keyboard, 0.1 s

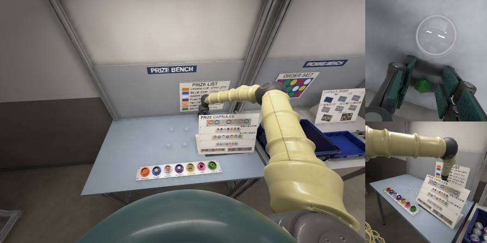R 182 804 847, -3 99 17, -98 0 -18, 42. Base. Camera 827, 0 71 70, 100 0 0

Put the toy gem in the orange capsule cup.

> f1 x21
